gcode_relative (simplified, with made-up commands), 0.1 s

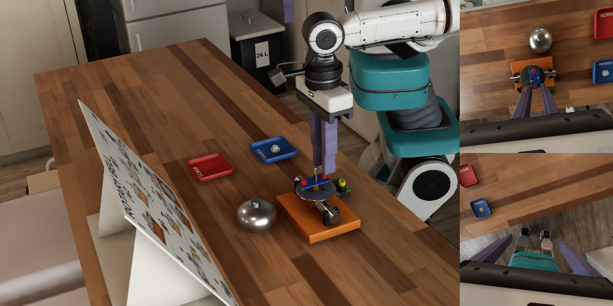R 304 19 1166, 0 0 -100, 0 -100 0, 128. L 250 566 1026, 0 0 -100, 43 -90 0, 24. Base. Camera 310 1528 1616, 11 -86 -50, -99 -7 -9

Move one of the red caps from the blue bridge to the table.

T2 G91 G1 X0.2 Y0.4 Z-4.8
